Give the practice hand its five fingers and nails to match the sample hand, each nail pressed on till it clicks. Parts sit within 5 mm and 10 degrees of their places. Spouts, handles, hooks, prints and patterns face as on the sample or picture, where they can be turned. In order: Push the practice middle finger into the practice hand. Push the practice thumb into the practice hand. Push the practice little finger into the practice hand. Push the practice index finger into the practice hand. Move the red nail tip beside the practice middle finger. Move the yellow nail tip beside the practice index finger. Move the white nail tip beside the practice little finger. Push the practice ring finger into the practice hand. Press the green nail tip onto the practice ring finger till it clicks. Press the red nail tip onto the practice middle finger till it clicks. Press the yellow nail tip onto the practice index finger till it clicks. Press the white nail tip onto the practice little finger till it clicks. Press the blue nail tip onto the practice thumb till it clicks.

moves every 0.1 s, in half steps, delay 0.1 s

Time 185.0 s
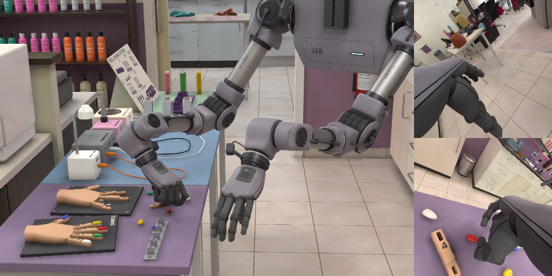C518 R469678658502600499584498445011t516528608i522565610m505544574r489540566l473538559e505627722 L509650564489599491548514587096t515512623i526395624m505394625r484394622l460398603e593619636

R513502500492500473500
R515502500491500471500
R512508498493500479500
R506514500494500489500
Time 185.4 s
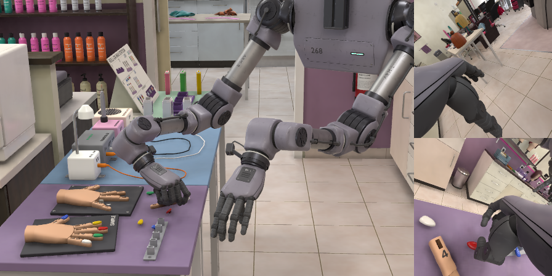C518 R473679658521598493581479446011t516528608i522565610m505544574r489540566l473538559e502625721 L509650564489599491548514587096t515512623i526395624m505394625r484394622l460398603e593619636

R506516498496500495500
R506512498
R505506496
R506502498
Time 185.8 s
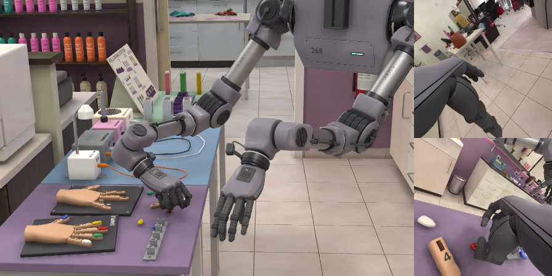C518 R474681657524597491581475446010t516529607i522565610m505544574r489540566l473538559e502625720 L509650564489599491548514587096t515512623i526395624m505394625r484394622l460398603e593619636

R508502498t499499501
R508502498
hold
Rt499498501
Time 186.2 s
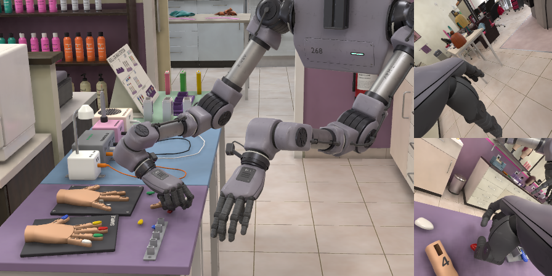C518 R476681657524597491581475446010t516529608i522565610m505544574r489540566l473538559e503626720 L509650564489599491548514587096t515512623i526395624m505394625r484394622l460398603e593619636

hold
hold
R500498500
R500494500t499498502
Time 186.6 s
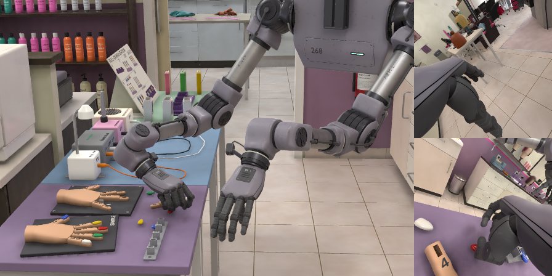C518 R476681657524597491581475446010t515529608i522565610m505544574r489540566l473538559e503626721 L509650564489599491548514587096t515512623i526395624m505394625r484394622l460398603e593619636

R496492501503500503500t500499501
R490492503505500509500t500501500
R482490504506500519500t501501499
R476492503508500527500
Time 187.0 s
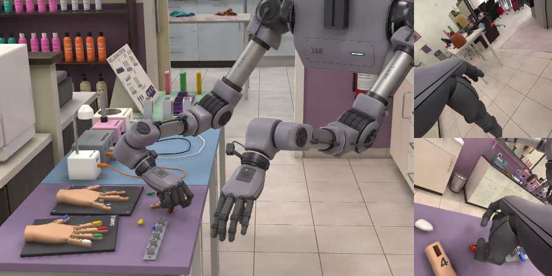C518 R474680657519598494582481446011t515528609i522565610m505544574r489540566l473538559e503626722 L509650564489599491548514587096t515512623i526395624m505394625r484394622l460398603e593619636

R476494503508500527500
R480494504507500521500
R490496503504500511500
hold
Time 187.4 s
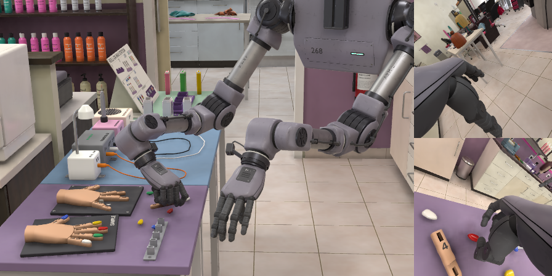C518 R469678658502600499584498445011t516528609i522565610m505544574r489540566l473537559e505627722 L509650564489599491548514587096t515512623i526395624m505394625r484394622l460398603e593619636

hold
R499480498
R500462500
R498456501
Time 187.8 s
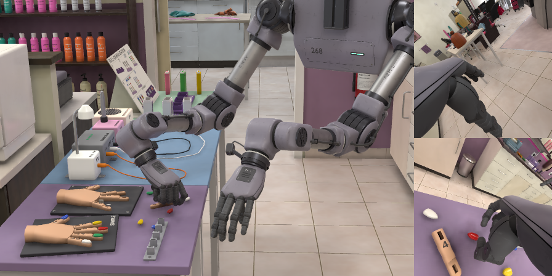C518 R469675658501600499584499445011t516528609i522565610m505544574r489540566l473538559e504627723 L509650564489599491548514587096t515512623i526395624m505394625r484394622l460398603e593619636

R500460500
R500476500
hold
hold
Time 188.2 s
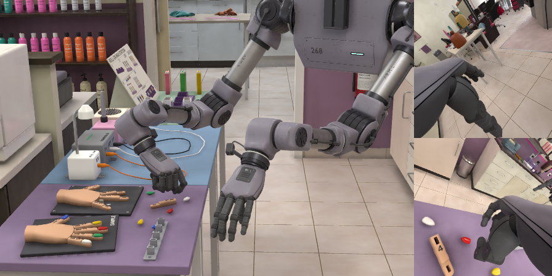C518 R468669658501600500584499445011t516528609i522565610m505544574r489540566l473538559e503626724 L509650564489599491548514587096t515512623i526395624m505394625r484394622l460398603e593619636

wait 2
Rt499498504i500504506
Rt500490511i501516514
Rt499474515i502531515
Rt500469511i502530508
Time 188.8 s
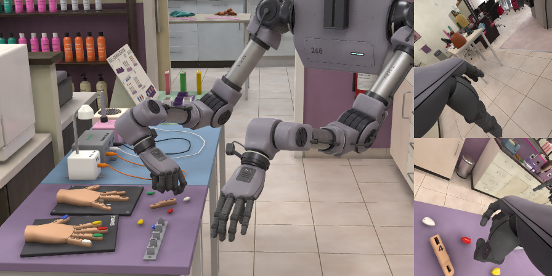C518 R469669658501600499584498445023t515521617i523576621m505544574r489540566l473538559e503626724 L509650564489599491548514587096t515512623i526395624m505394625r484394622l460398603e593619636

Rt500472503i502522500
hold
hold
Rt500497499i500501500
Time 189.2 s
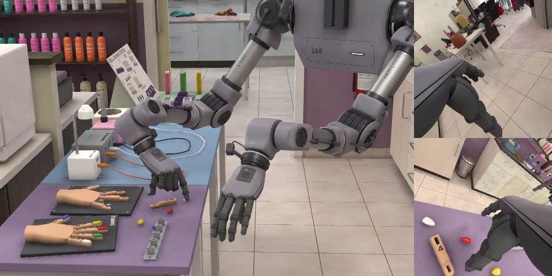C518 R469669658501600499584498445070t515489623i526604624m505544574r489540566l473538559e503626724 L509650564489599491548514587096t515512623i526395624m505394625r484394622l460398603e593619636

Rt500501501i500499501
R498506501500508500500t500508501i499492501
R494514502499518498500t500512501i499488501
R493524504499520498500t500511501i499490500
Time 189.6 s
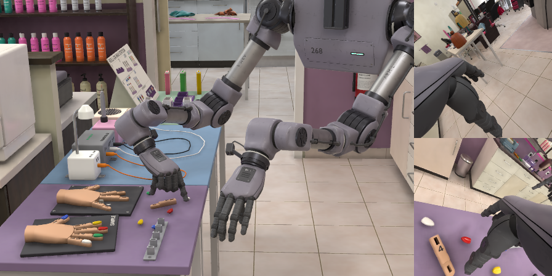C518 R468670658502600499580498440060t515494624i525596627m505544574r489540566l473538559e503626726 L509650564489599491548514587096t515512623i526395624m505394625r484394622l460398603e593619636

R495532504499514498500t500509501
R499528503499508498500i499495499
R500512500500502500500t500503498i499493499
Rt500505499i499491500
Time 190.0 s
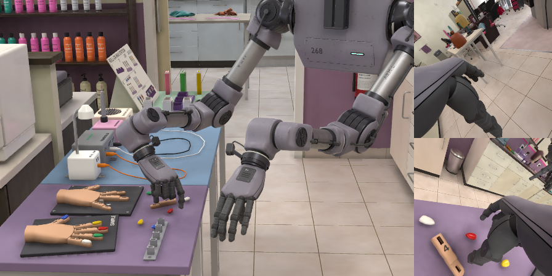C518 R467675659503600499575497434046t515504625i524587626m505544574r489540566l473538559e504627727 L509650564489599491548514587096t515512623i526395624m505394625r484394622l460398603e593619636

Rt500508499i499490500
R500500500t500510500i499489500
Rt500511500i499489500
Rt500510500i499489500
